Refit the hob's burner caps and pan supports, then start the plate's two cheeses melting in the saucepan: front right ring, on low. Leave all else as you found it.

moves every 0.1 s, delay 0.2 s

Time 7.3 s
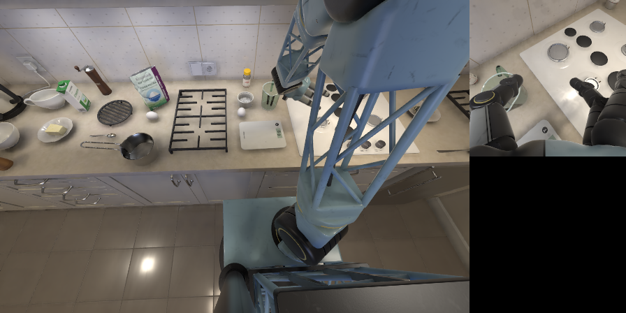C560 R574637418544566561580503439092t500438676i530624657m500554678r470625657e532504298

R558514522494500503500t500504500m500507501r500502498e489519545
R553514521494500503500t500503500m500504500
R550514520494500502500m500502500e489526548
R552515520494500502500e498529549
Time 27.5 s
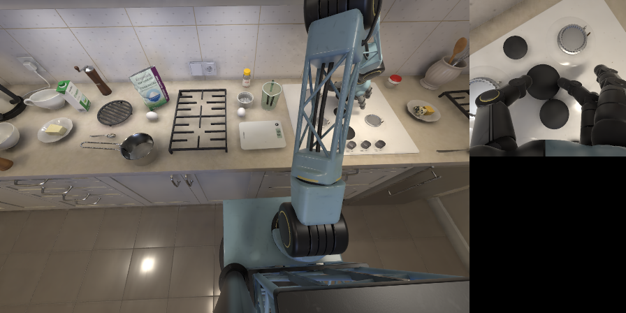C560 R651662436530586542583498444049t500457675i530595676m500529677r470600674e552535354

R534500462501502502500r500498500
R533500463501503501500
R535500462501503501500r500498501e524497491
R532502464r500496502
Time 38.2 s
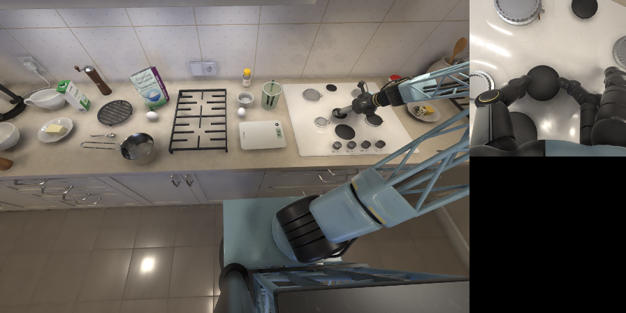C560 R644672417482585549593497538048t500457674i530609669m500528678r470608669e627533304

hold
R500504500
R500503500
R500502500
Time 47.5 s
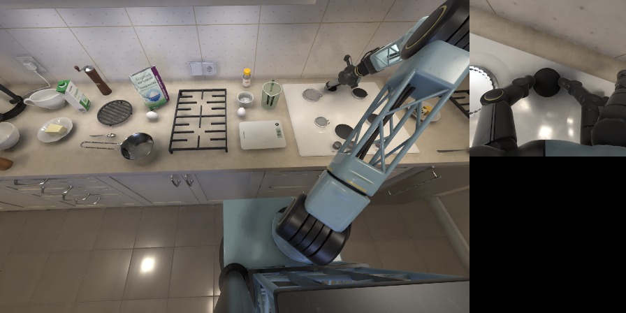C560 R645672467488585551595495531045t500464676i530624657m500532678r470620661e609548346

Rt500505500
Rt500506500
hold
Rt500506500m500499500
Rt500506500m500499500
Rt500506500
Rt500507499
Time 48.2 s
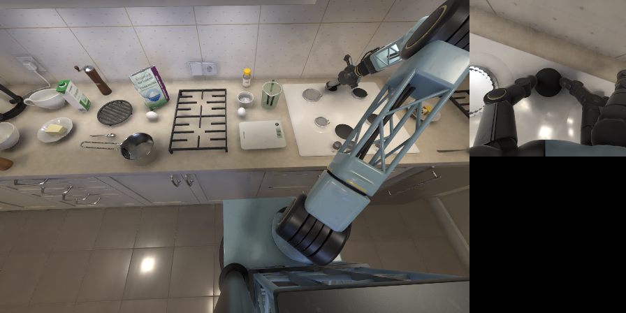C560 R644672467488585551595495531043t500467677i530624657m500534679r470620661e609548346

Rt500507499
Rt500507499m500498499
Rt500507499
Rt500507499m500498499
Rm500498499
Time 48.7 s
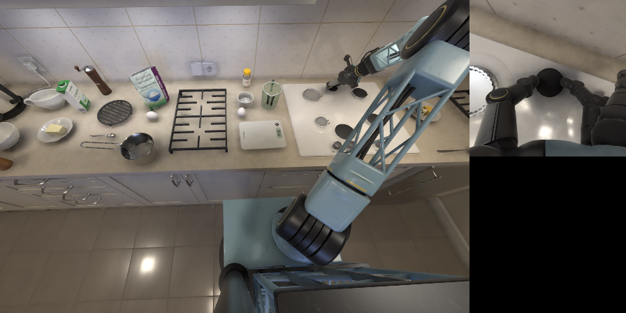C560 R645672467488585551595495531042t500471677i530624657m500536679r470620661e609548345

Rt500507499m500498499
Rm500498499
Rm500499499
Rt500506500
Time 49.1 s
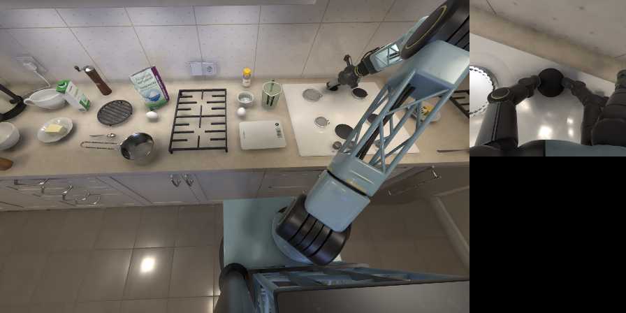C560 R645672467488585551595494531041t500474676i530624657m500539679r470620661e609548345

Rm500499500
Rt500506500m500499500
Rt500507499m500499500
Rt500507499
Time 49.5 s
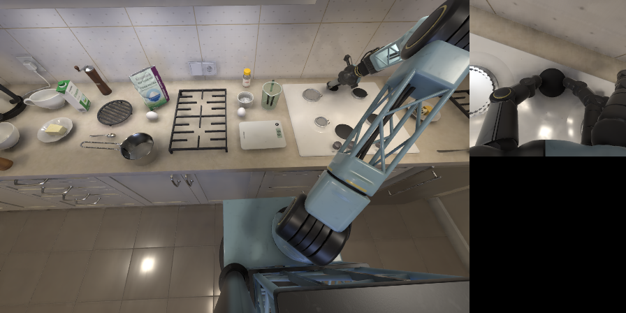C560 R644672467488585551595494531041t500477677i530624657m500541679r470620661e609548345

Rt500507499m500499499
Rt500507499m500499499
Rt500507499m500499499
Rt500507499m500499499
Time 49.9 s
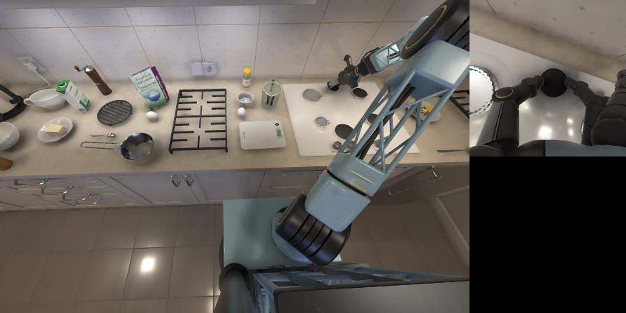C560 R645672467488585551595494531041t500480677i530624657m500544679r470620661e609548345

Rt500507499m500500499
hold
Rt500506499m500499500
Rt500506499m500499500
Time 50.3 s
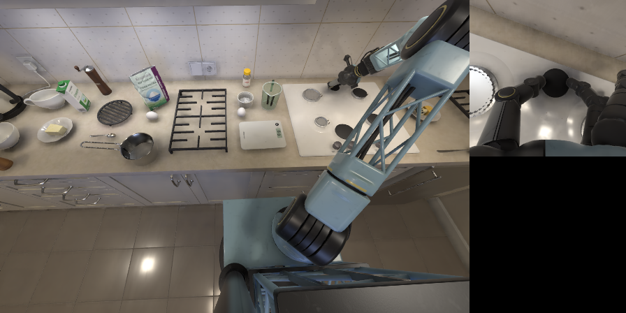C560 R645672467488585551595494531041t500484676i530624657m500548678r470620661e609548345

Rt500506497i500499501m500490499
Rt500516492i500495504m500471495r500501499
Rt500526485i500493506m500454487r500497502
Rt500526485i500492506m500450485r500494505
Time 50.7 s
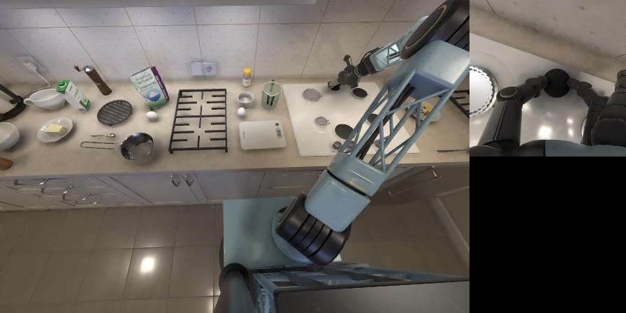C560 R645672467489585551595494531039t500488676i530624657m500550678r470620661e609548345

Ri500492506m500451484r500494505
Ri500492506r500496503
Ri500492505r500496502
R500500500i500492505r500497502
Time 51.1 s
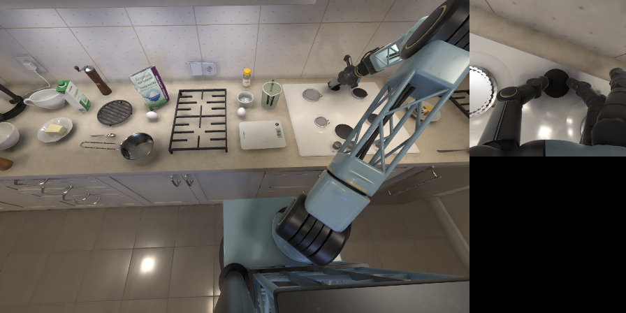C560 R645672467489585551595494531035t500490674i530615664m500548678r470612667e609548345

R500498500i500492505r500498502
R500496500i500492505r500495503
R500494500t500521489i500492505m500458489r500496502
R500493500t500516492i500491504m500467492r500497502
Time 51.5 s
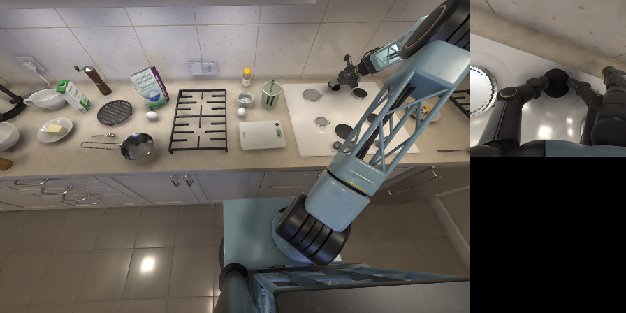C560 R645672467489585551595494531035t500490674i530605671m500548678r470609669e609548345

R500493500t500510496i500491504m500476496
R500493500i500492503r500505497e500497498
R499492499t500513494i500497502m500471494r500504497e500496497
R498488495t500517492m500467493r500503498e497491494
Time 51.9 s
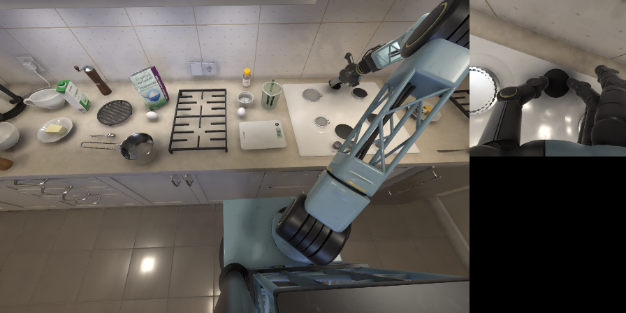C560 R645669467489585551595494531036t500489675i530594676m500548678r470604673e608547345

R495485489t500520490i500501500m500463491e495486489
R490485478499499500500t500522488m500458488r500505497e496480482
R485490467499497501500t500525486i500501499m500454486e498477476
R483494460499496502500t500526485m500451484e500476472
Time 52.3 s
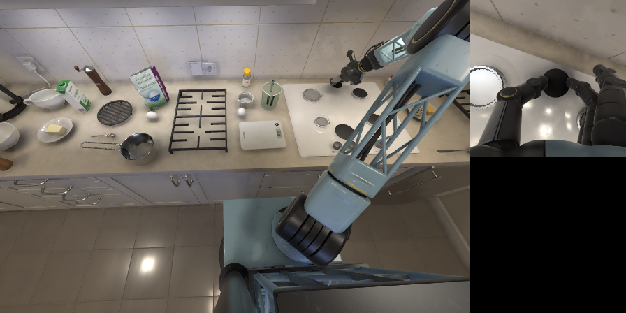C560 R643664464489585551595494531035t500489675i530593677m500548678r470604673e607543342

R482498457499496502500
R481500456499496502500
R480501455499496502500e505482468
R480500455499496503500e511485464
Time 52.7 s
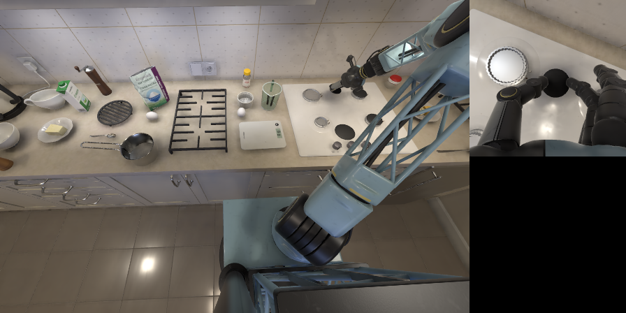C560 R635663445485585550593496536035t500489675i530594676m500547678r470608671e607532328

R481500455498495503500e514488462
R481500455498495502500e514489461
R481500455499495502500e513490461
R481500455499496503500e512491462
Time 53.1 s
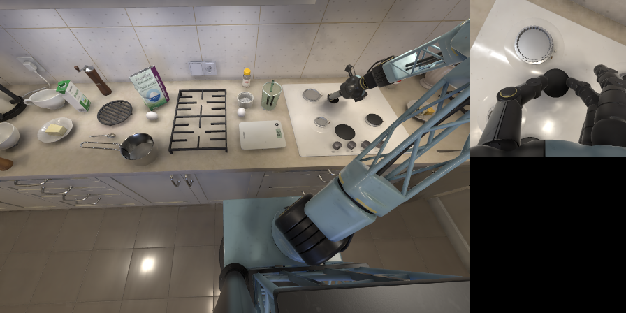C560 R627663427480586547591499541035t500489675i530594676m500547678r470608670e611526313

R481500456499496503500e512493463
R482503459499497502500e511495466
R484505463499497502500e509497470
R488506472e507500479
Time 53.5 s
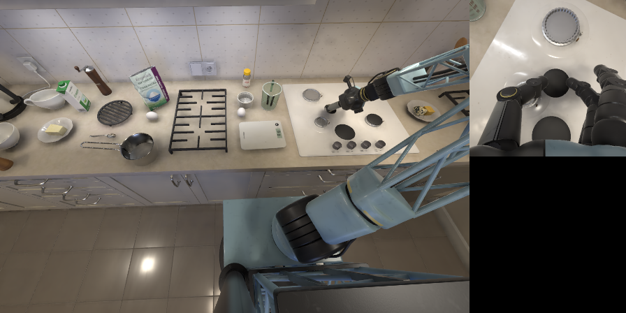C560 R620663409476585546589501545035t500489675i530594676m500547678r470608670e616522298

R492505482e506500486
R496503491e504500494
Re502501498
hold
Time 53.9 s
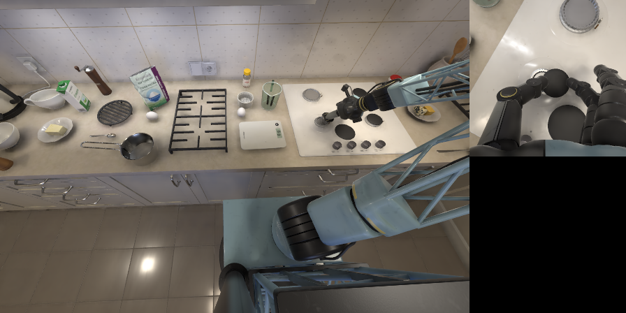C560 R616665401474585545588502547035t500489675i530594676m500547678r470608670e618522291

R500500500
R499500500
R496500498
R492501497
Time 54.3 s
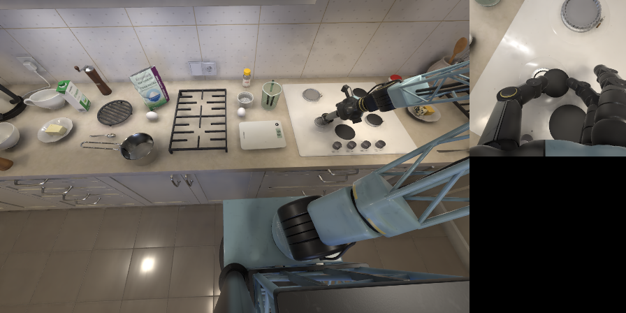C560 R616665400474585545588503547035t500489675i530594676m500547678r470608670e618522291

R490501496
R490501496
R491500496
R491501496
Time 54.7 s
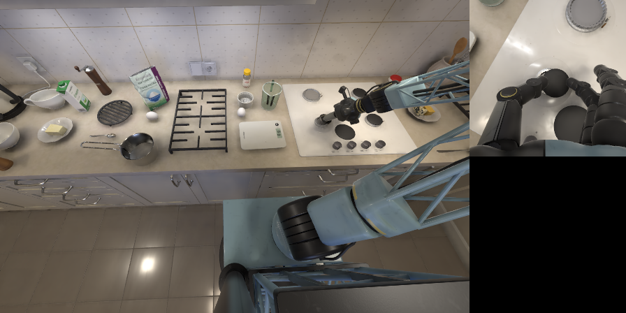C560 R613666399474585545588503547035t500489675i530594676m500547678r470608670e617522291

R493503498
R497505500
R500506500
R500506500
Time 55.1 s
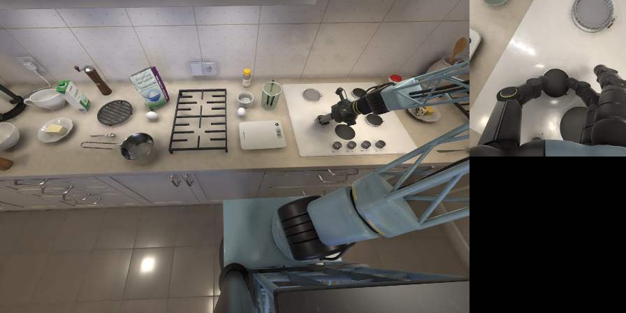C560 R610667398474585545588503547035t500489675i530594676m500547678r470608670e617521290

R500504500
hold
hold
hold
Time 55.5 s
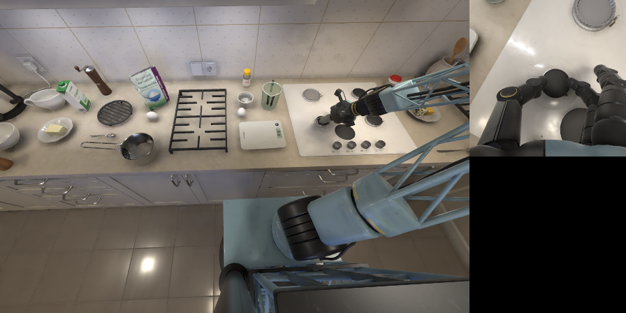C560 R610668398474585545588502547035t500489675i530594676m500547678r470608670e618522291

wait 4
Rt500520489i500503499m500457487r500502499
Rt500491500i500513493m500480497r500505496
Rt500460503i500525485m500508500r500513490
Rt500451502i500521487m500520500r500513490
Rt500452501i500515490m500526500r500512490
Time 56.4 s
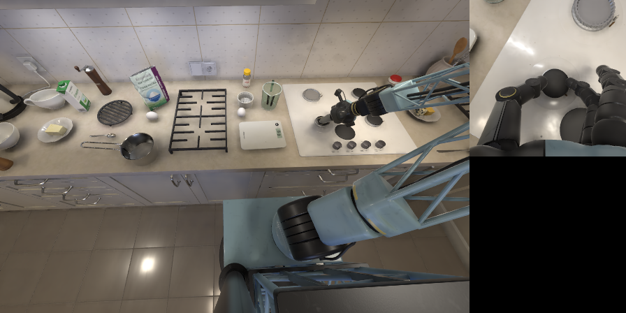C560 R610668398474585545588502547036t500485675i530601673m500544678r470608670e618522291

Rt500468497i500510492m500520499r500506495
Rt500484497m500506499r500505496
Rm500499500
Rr500505496
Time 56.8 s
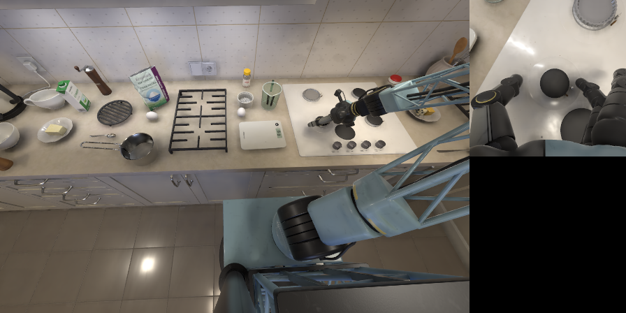C560 R610669398474585545588503547110t500436677i530622659m500568678r470618663e618522291

Rr500505496
R500497500
R500491500t500500501
R501484499500501499500r500502498
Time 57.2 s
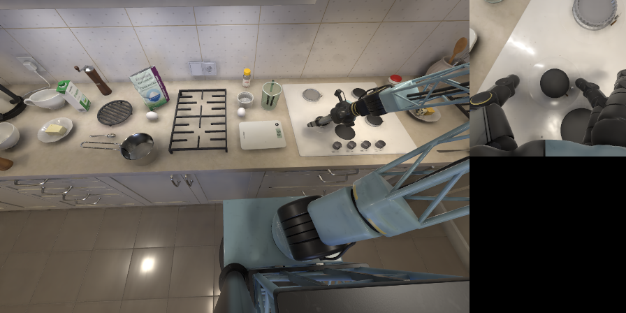C560 R610669398474585545588503547111t500432675i530625657m500566678r470623658e618522291

R503478498500502499500
R512482494500507499500
R526492487500515498500
R538502481501521497500
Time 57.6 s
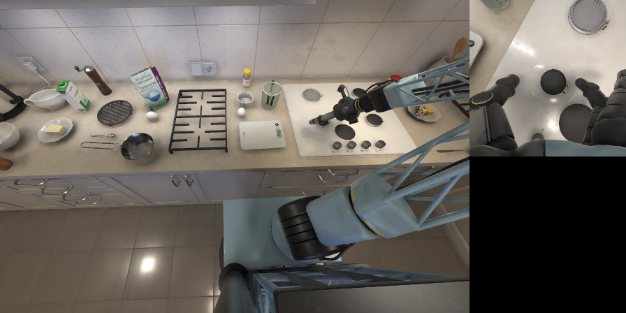C560 R611662398475586546589502545111t500432676i530625657m500566678r470623659e613519289

R543506478501524496500
R543507479501522496500
R539506481500516497500
R532505485500510498500
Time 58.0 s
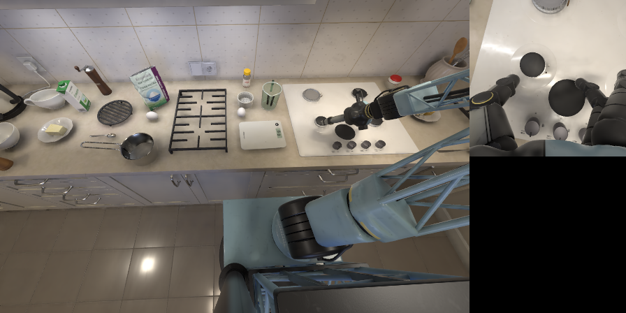C560 R626662390493586551599498517111t500432676i530625657m500566678r470623659e608515284

R523504489
R514502494
hold
R501500500
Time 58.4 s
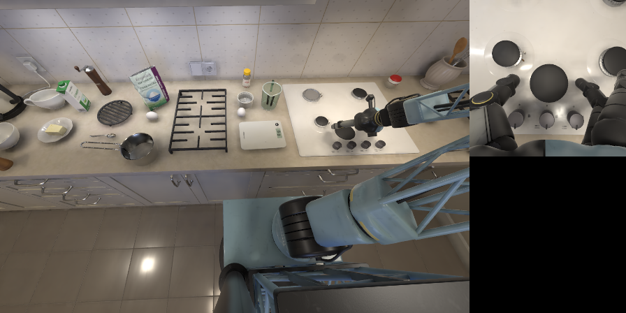C560 R639664384501586552600496504111t500432676i530625657m500566678r470623659e611515280

hold
hold
R500508500500501500500t500501500m500498500r500502498
R500516500t500505500i500497503m500492500r500500499
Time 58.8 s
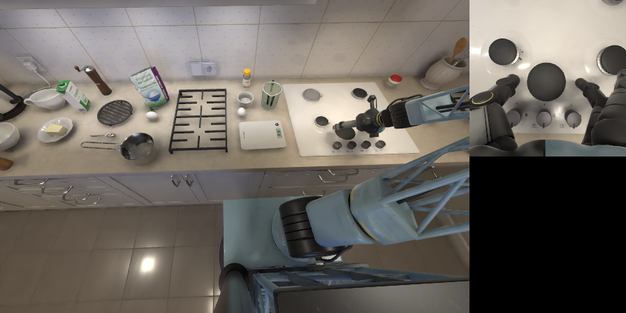C560 R639664384501586552600496505111t500432676i530625657m500566678r470623659e611515280

R500520500t500501500i500500501m500498500r500502498
R500517500t500499500m500501500r500504496
R499511500i500501499r500505496
R500507500r500505496
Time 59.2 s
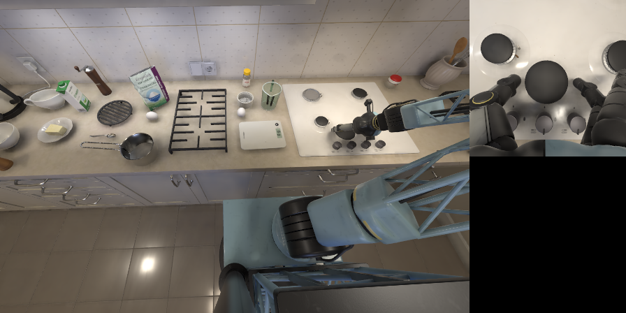C560 R639670384502586551600496504104t500435676i530624658m500562678r470620661e615518281

R500504499
Ri500502498r500501499
Rr500501499
hold
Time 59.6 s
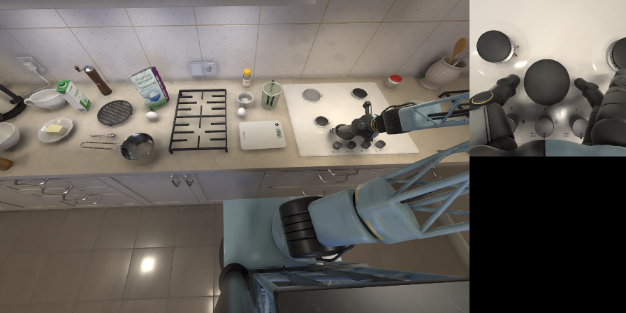C560 R640672384501586552600497503108t500433676i530623659m500564678r470624658e619521282

Rt500502500i500502498m500499500
Rt500505500m500495500
hold
Rt500505500m500495500
Rm500495500
Rt500505500m500495500
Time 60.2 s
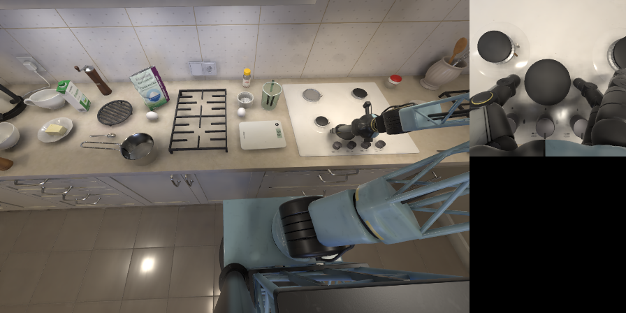C560 R639672384500586552600498503104t500434676i530622660m500561678r470623658e619521281

Rm500495500
Rt500506500m500495500
R501502500t500506500m500495500
Rt500507500m500495500
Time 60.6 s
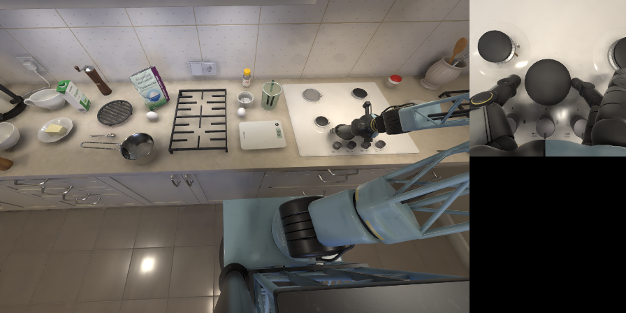C560 R639672384500586552600497503098t500435676i530622660m500556678r470623658e619521281

Rm500495500
Rt500507501m500495500
Rt500507501m500495500
Rt500507501m500495500
Rt500507500m500495500
Rt500507500m500495500
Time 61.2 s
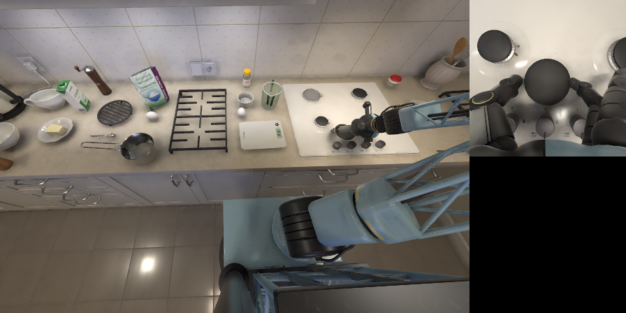C560 R639672384501586552600497504088t500439676i530622660m500550678r470623658e619521282

Rm500495500
Rm500495500
Rt500506501m500495500
Rm500495500
Rt500501501
Rt500501500m500495500
Rm500495500
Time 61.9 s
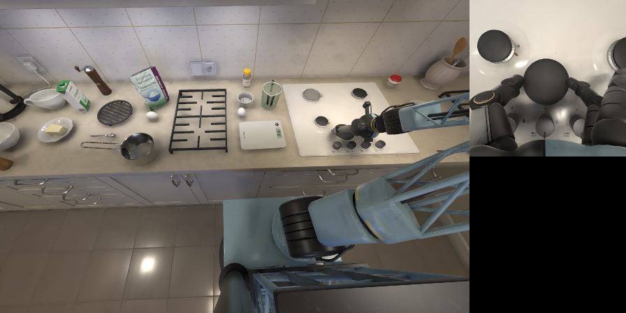C560 R640672384501586552600497504082t500441676i530622660m500546678r470623658e619521282

Rt500501500m500495500
hold
Rm500495499
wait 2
Rt500508500i500502498m500490498r500501499
Rt500520499i500499501m500472494r500498502
Rt500533496i500496504m500456486r500494505
Rt500535495i500493506m500453483r500491507
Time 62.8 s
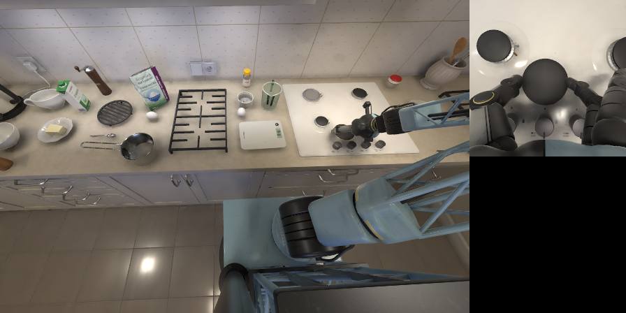C560 R640672384501586552600497504079t500442675i530621660m500543678r470623659e619521282

Ri500491507r500491507
Rt500527496i500492506r500492506
Ri500494504r500492505
Ri500496503r500492505
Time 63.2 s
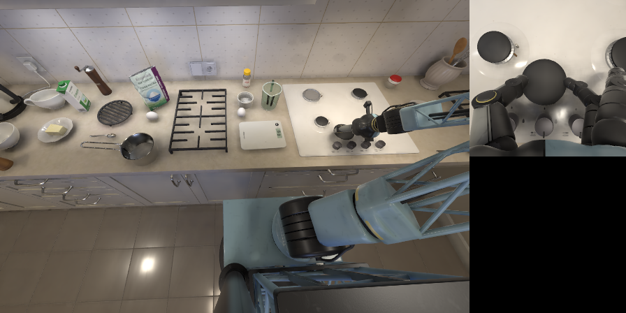C560 R640672384501586552600497503068t500450675i530614666m500541678r470614666e619520281

Ri500497502r500494504
Ri500496502r500493504
Ri500499501
Ri500498501r500496502
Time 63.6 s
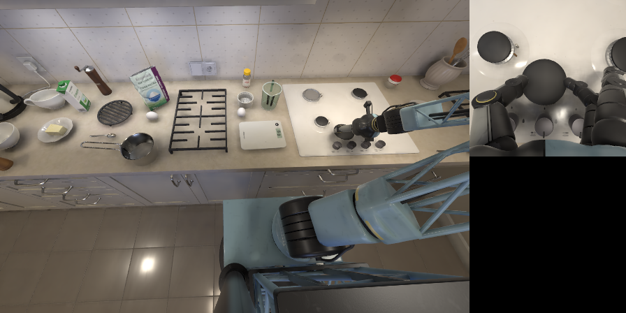C560 R640672384501586552600497503068t500450675i530608670m500541678r470606671e619520281

Ri500496502r500496502
Ri500498501r500495502
Ri500497501
Ri500497502r500494503
Ri500496502r500493503
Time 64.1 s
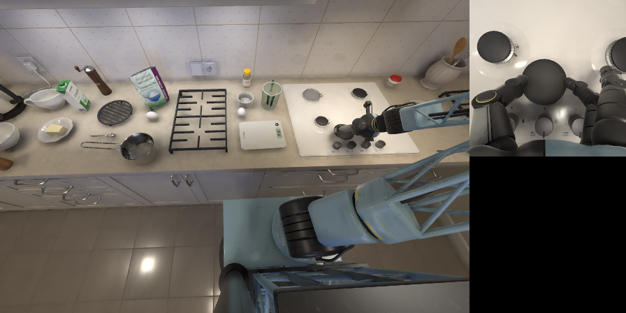C560 R640672384501586552600497503068t500450675i530604673m500541678r470602673e618520282

hold
hold
Ri500498501r500494503
hold
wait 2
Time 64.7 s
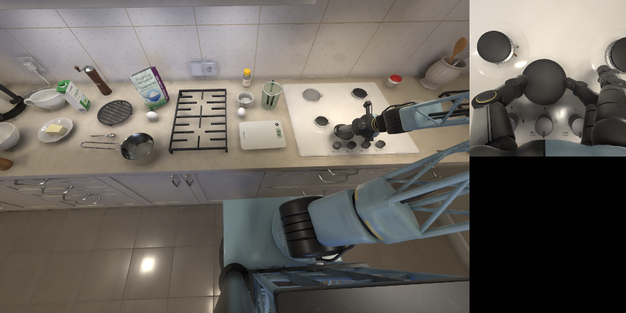C560 R640672384501586552600496503068t500450675i530599675m500541678r470600673e618520282

R498504500
R499503500
hold
R499502500
R498500500
R498499500
R499497500
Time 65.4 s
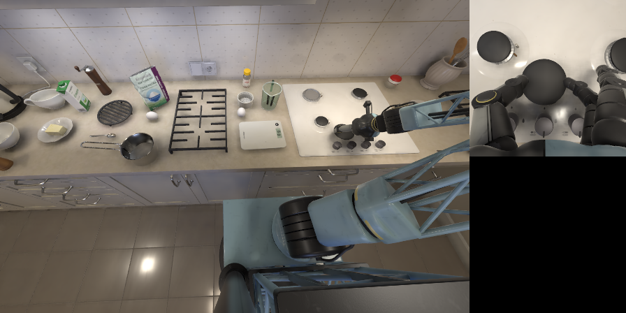C560 R640672384502586551600496503068t500450675i530598675m500541678r470599674e618520282

R500496500
R500494500
R499492500
R498487503
